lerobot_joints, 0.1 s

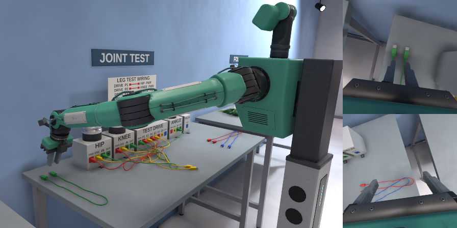R joints 113 83 -107 110 -96 75 -153, 554 -498 294, 38 0 -93, 0 -100 0, 110. L joints 61 71 -73 64 84 -55 5, 637 704 82, 36 8 -93, 20 -98 0, 22. Torso joints 692. Camera -418 1121 537, 67 -71 -22, -72 -70 4
{"right_j1.pos": 113.4, "right_j2.pos": 83.1, "right_j3.pos": -106.7, "right_j4.pos": 109.9, "right_j5.pos": -95.6, "right_j6.pos": 75.3, "right_j7.pos": -152.5, "right_grip.pos": 100, "left_j1.pos": 60.8, "left_j2.pos": 70.7, "left_j3.pos": -72.6, "left_j4.pos": 64.2, "left_j5.pos": 84.0, "left_j6.pos": -54.8, "left_j7.pos": 5.2, "left_grip.pos": 20, "t1.pos": 691.7}

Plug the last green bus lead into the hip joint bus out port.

{"right_j1.pos": 113.4, "right_j2.pos": 83.2, "right_j3.pos": -106.7, "right_j4.pos": 110.0, "right_j5.pos": -95.6, "right_j6.pos": 75.3, "right_j7.pos": -152.5, "right_grip.pos": 100, "left_j1.pos": 61.1, "left_j2.pos": 65.8, "left_j3.pos": -71.3, "left_j4.pos": 53.5, "left_j5.pos": 85.7, "left_j6.pos": -54.4, "left_j7.pos": -1.8, "left_grip.pos": 20, "t1.pos": 691.7}
